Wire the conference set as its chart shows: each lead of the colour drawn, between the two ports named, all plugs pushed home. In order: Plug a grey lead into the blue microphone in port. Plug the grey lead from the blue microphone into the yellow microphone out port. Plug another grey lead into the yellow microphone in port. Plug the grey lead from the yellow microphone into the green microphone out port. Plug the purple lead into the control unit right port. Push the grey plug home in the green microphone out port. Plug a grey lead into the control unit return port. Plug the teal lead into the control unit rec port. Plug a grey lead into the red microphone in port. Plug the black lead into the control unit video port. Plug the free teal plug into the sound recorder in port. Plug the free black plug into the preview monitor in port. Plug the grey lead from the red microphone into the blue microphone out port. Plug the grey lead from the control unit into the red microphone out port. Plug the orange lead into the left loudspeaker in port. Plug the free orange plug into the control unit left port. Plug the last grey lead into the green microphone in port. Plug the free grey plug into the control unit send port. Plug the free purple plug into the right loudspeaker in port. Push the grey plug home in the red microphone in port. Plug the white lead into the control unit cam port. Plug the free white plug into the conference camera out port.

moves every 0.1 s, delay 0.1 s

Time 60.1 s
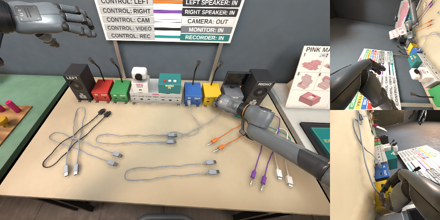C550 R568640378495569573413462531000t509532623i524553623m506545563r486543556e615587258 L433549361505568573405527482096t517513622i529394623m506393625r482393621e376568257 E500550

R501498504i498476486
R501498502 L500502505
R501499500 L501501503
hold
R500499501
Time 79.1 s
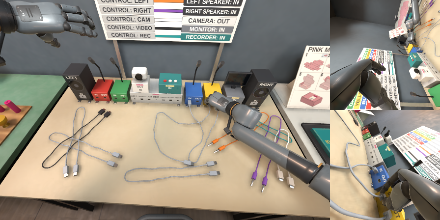C550 R558640376499579562428457554000t507535622i524554624m506545563r486543556e611592255 L434550362505568573405527482096t517513622i529394623m506393625r482393621e376567255 E500550

R500499498 L499499498m500533495r502520501
Li500501500m500555474r504551488
Lm500551458r505562459
Lm500528461r503543450
Lm500509478
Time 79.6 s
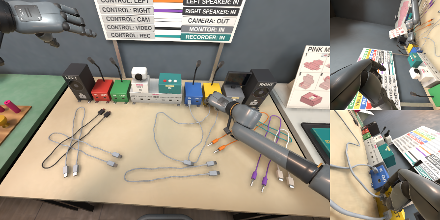C550 R558640376499579562428457555000t507535622i524554624m506545563r486543556e611592255 L433550361505568573405527482075t517513622i529395624m506447600r486445607e376567255 E500550

Lr500502485
Lm500501495r500501494
Rt511524492i498479489 L502501498500501500500t500497501i499508502r500499495
Rt504508498i499492497 L510508493500507500500t500492502i499513502m500500497
R500498497t500499500i500501500 L519516487500513500500t500489502i499515501
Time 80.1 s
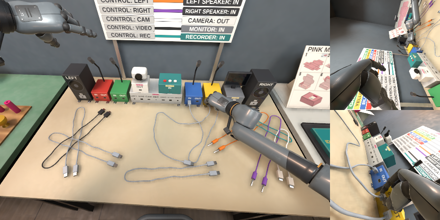C550 R558640376499579562428457555000t507535622i524554624m506545563r486543556e611592255 L434550361505568573405527482070t517512622i529397624m506456576r487460568e376568255 E500550

R500491492t500499500i500501500 L524520483500516500500t500489501i499511500
R500482486t500498500i500501500 L526521481500518500500t500489500i499510500
R499473479t500498500i500501500 L526522481500519500500t500490500i499511500
R499468475t504494500i501507500m500499504r500499504 L526523482500519500500t500490500i499511500
R500461477500499499500t507494501i501508500m500498507r500499505 L527523483500519500500t500490500i499511500
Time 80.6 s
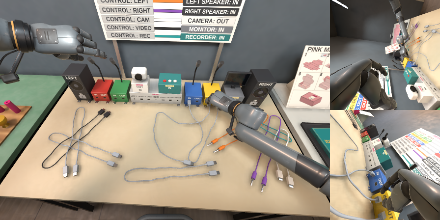C550 R557633370499579562428457555002t506533622i524557624m506545563r486543556e615588251 L447561353527568568404527511043t517496624i527417625m506456575r487459567e379577256 E500550

R500454481t508496501m500499509r500500506 L527523483500519500500t500491500i499512500e507511506
R501449487501498499500t506498501r500499506 L526523483500519500500t500492500i500506500
R502448492501498498500m500501505r500499505 L526523483500519500500t500492500i500505500
R504447495500498498500t502500500 L528523483499519500500t500491500
R504447495500498498500 L528524483499518500500t500498499i500506499
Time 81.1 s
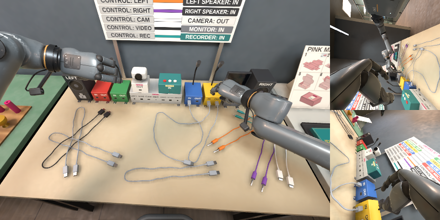C550 R558607361500578563426458553011t515527623i525565624m506544573r487541565e625568246 L462574342549568555414526544023t517482624i526431625m506456575r487459567e384584259 E500550

R503448495501498498500r500500501 L528525483500518500500t501488497i499514496m500500498r500500498
R503447494501498498500 L528525483500519500500t500496500i500500499m500501500r500501500
R504448494500498498500 L528525483500519501500t500493499i500503499m500500499r500501500
R504448495501497497500 L529526482500519501500t499501501i501492502m500500501r500500501
R505450495501496496500 L529526482500518500500
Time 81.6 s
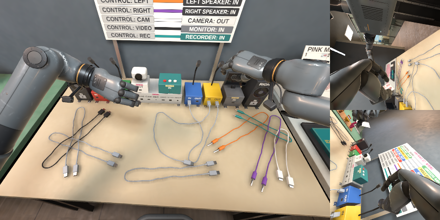C550 R561578359501577564423460550011t516527623i525565624m506544575r487541566e626535242 L478588332565568534435526571009t517473623i525438624m506457574r487460566e391590266 E500550

R507451494501496495500e479448483 L530527482499518500500
R510455494503495494500e482464481 L530527482500518501500
R514465495504493491500e486476484 L531528482500518501500t500501500
R515478497507490489500e494490489 L533529481500519500500
R515494498507489489500e501501494 L533529481500519500500
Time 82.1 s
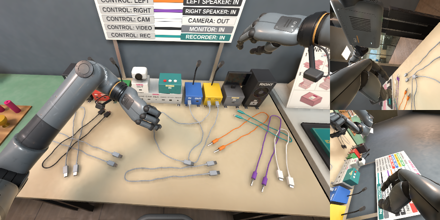C550 R566551356504573568415466541011t516527623i525565624m506544575r487541566e616511233 L495603321572568510463527589012t517473623i525433625m506456575r487460567e402596274 E500550

R510500500504493493500 L533531482500518500500
R503501500501498498500 L531533483500516501500
L527536484500514501500
L522536486500511500500
R500500500 L517534490500507500500
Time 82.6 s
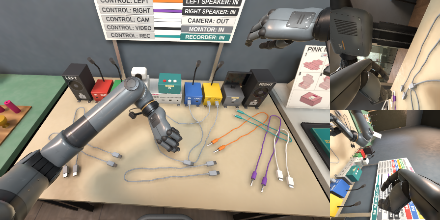C550 R570550355504568573408473530011t516527623i525565624m506544575r487541566e616511232 L512621310572568486494527596013t517474623i525433625m506456575r487460567e417601282 E500550

L512530493500504500500
R500500500 L508523495501502500500
L506517496501501500500e504501501
L503509498
L501503499
